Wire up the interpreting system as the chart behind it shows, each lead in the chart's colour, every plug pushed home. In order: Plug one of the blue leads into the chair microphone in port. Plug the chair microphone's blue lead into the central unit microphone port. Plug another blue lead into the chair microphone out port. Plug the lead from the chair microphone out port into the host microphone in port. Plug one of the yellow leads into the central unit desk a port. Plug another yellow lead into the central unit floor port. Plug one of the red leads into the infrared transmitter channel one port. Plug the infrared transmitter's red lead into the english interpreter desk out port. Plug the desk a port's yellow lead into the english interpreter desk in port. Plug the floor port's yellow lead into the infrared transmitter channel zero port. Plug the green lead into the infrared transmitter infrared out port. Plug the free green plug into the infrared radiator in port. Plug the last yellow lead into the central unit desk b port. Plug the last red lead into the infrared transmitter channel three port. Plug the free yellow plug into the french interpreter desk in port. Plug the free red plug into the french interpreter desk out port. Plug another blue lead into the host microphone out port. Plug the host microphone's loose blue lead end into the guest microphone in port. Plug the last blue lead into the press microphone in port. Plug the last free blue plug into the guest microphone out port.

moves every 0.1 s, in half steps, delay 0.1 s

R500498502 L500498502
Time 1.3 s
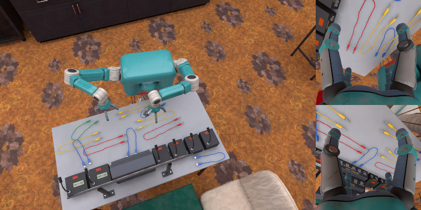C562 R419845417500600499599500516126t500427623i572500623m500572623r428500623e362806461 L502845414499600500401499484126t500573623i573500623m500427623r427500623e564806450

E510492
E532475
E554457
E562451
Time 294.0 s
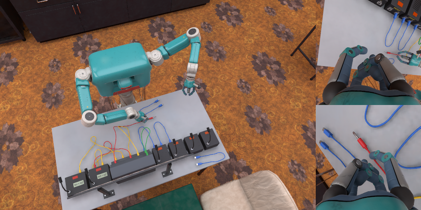C562 R484903427547586519420550468000t500518595i512500623m500484567r488500623e394832395 L562845452496591458491458410000t500482595i512500623m500516567r488500623e572795546

R526540522499498502500
R523544519
R515540512
R504530506
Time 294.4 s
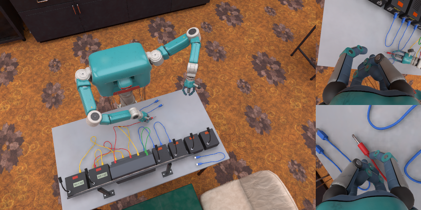C562 R489912431545587519420549467000t500518595i512500623m500484567r488500623e400838398 L563845452496591458491458410000t500482595i512500623m500516567r488500623e572795546

R499516502
hold
hold
Ri501500501
Ri491500498r509500497
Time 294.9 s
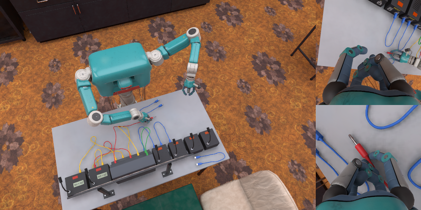C562 R489915431546587519420550467000t500518595i511500623m500484567r489500623e401841399 L562845452496591458491458410000t500482595i512500623m500516567r488500623e572795546

Ri486500492r514500492
R499500502
Ri491500493
Ri491500494r509500494
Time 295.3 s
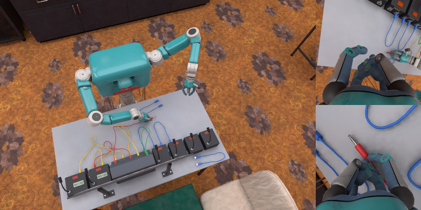C562 R489915431546587519420550467000t500518595i508500621m500484567r493500621e402841399 L563845452496591458491458410000t500482595i512500623m500516567r488500623e572795546

hold
hold
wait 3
R490472492
R476446483
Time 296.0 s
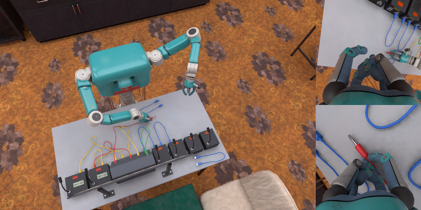C562 R489915431546587519420549467000t500518595i508500621m500484567r493500621e402841399 L563845452496591458491458410000t500482595i512500623m500516567r488500623e572795546

R461424473500502500500e454442473
R444414466500506500500e440432472
R425422455500516500500
R408440447500526500500
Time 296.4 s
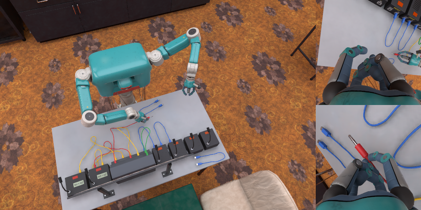C562 R481901426546587518419550469000t500518595i508500621m500484567r493500621e392830394 L563846452495591458491458410000t500482595i512500623m500516567r488500623e572796546

R395464444500534500500
R389486442500538500500
R387496441502540501500e375490513
R387498441500540500500e379486523
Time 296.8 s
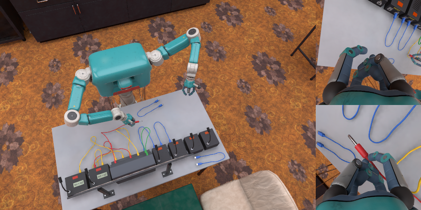C562 R459893413549587506414550489000t500518596i508500621m500484567r493500621e367823392 L563845452495591458491458410000t500482595i512500623m500516567r488500623e572796546

R387500441500540500500e382484533
R387500441500540500500e390482542
R387498441500540500500
R387498441500540500500
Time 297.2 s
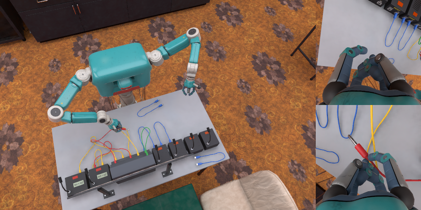C562 R435893400550586492415550515000t500518595i508500621m500484567r493500621e341820399 L562845452495591458491458410000t500482596i512500623m500516566r488500623e572796546

R387498441499540502500
R389498442499540502500
R390498440500540500500e439474559
R388500439500540500500e449472556
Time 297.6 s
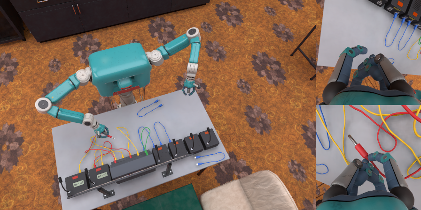C562 R410893386545587477423550540000t500518595i508500621m500484567r493500621e322816412 L562845452495591458491458410000t500482595i512500623m500516567r488500623e572795546

R388498439500540500500e459474551
R387498441500540500500
R389500442499540502500
R390500440499540502500
